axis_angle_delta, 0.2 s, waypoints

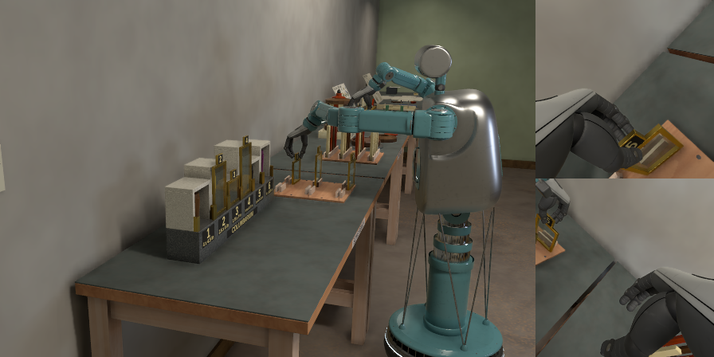R 444 -336 264, 0 0 -100, 100 -1 0, 56, tips 14 11 124, 21 82 126, 4 82 126. L 655 -37 122, 0 0 -100, -100 8 0, 20, tips 15 -29 125, 21 -64 125, 4 -64 125. Base. Camera 54 2225 612, 30 -92 -25, -95 -31 1

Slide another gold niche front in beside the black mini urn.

right position: 0.0 0.0 0.0; gripper: 5.6; thumb: 0.0 0.0 0.0; index: 0.0 0.0 0.0; middle: 0.0 0.1 0.0
left position: 0.0 0.0 -0.1; gripper: 2.0; thumb: 0.0 0.0 0.0; index: 0.0 0.0 0.0; middle: 0.0 0.1 0.0
base: 0.0 0.0 0.0
